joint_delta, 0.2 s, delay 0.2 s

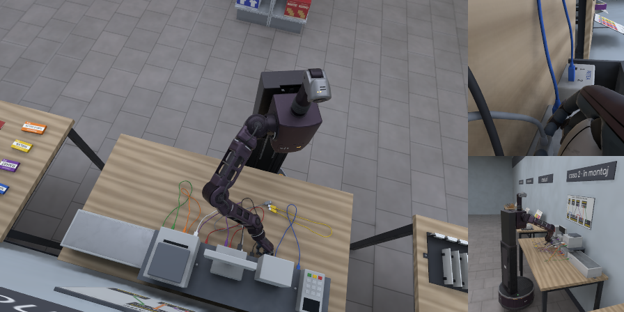R joints 67 40 -123 93 150 36 -117, 524 -134 823, 67 -25 -70, 37 93 2, 6, tips 14 24 91, 16 49 92, 6 37 52, -8 36 47, -18 35 43. Torso joints 750. Base. Camera 631 -369 2210, -42 10 -90, 11 99 6

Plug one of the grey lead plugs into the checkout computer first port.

R501500504486498489507494t502522488i505477479m500500500r500500500l500500500 B500500500
